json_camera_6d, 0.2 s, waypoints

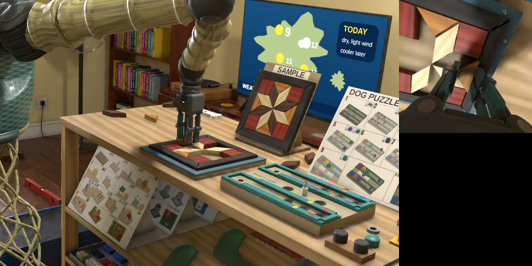R -38 10 1847, -6 96 28, -64 -25 73, 33. Base. Camera 1486, 7 -96 -28
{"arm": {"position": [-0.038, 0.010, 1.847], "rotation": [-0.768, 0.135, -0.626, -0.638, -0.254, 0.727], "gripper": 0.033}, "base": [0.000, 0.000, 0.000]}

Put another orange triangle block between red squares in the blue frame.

{"arm": {"position": [-0.037, 0.014, 1.848], "rotation": [-0.768, 0.136, -0.626, -0.638, -0.254, 0.727], "gripper": 0.023}, "base": [0.000, 0.000, 0.000]}
